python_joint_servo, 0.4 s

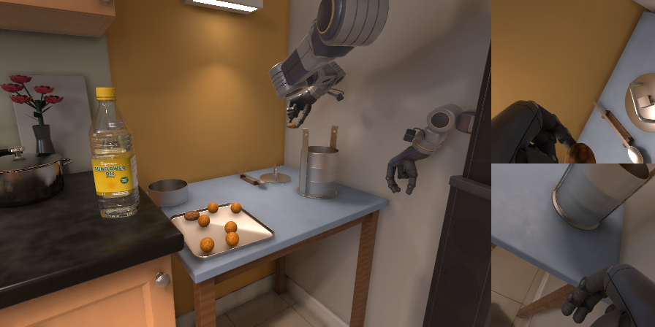R joints -24 -31 -6 125 -10 -68 15, 259 -105 107, -16 -5 -99, 95 26 -17, 25, tips 15 26 124, 23 67 125, 6 67 125, -10 40 66, -21 39 59. L joints 2 71 -71 54 20 -101 50, 620 125 266, -21 47 -86, -95 -32 5, 25, tips 15 -19 124, 15 -73 125, 6 -44 66, -10 -42 59, -22 -40 54. Torso joints 696. Base. Camera -450 499 403, 95 -16 -26, -17 -99 0
right.servo_j([-0.419, -0.541, -0.105, 2.182, -0.178, -1.178, 0.256])
right.gripper.move(0.025)
right.move_thumb(0.015, 0.026, 0.124)
right.move_index(0.023, 0.067, 0.125)
right.move_middle(0.006, 0.067, 0.125)
right.move_ring(-0.010, 0.040, 0.066)
right.move_little(-0.021, 0.039, 0.059)
left.servo_j([0.031, 1.240, -1.235, 0.934, 0.340, -1.760, 0.868])
left.gripper.move(0.025)
left.move_thumb(0.015, -0.019, 0.124)
left.move_index(0.015, -0.073, 0.125)
left.move_middle(0.006, -0.044, 0.066)
left.move_ring(-0.010, -0.042, 0.059)
left.move_little(-0.022, -0.040, 0.054)
torso.move(0.696)
base.move(0.000, 0.000, 0.000)

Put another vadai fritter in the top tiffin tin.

right.servo_j([-0.419, -0.542, -0.106, 2.180, -0.179, -1.176, 0.257])
right.move_index(0.023, 0.067, 0.126)
right.move_middle(0.006, 0.068, 0.125)
right.move_ring(-0.010, 0.041, 0.065)
left.servo_j([-0.065, 1.226, -1.247, 0.933, 0.348, -1.836, 0.997])
left.gripper.move(0.010)
left.move_thumb(0.015, -0.024, 0.123)
left.move_index(0.015, -0.068, 0.124)
left.move_ring(-0.010, -0.041, 0.060)
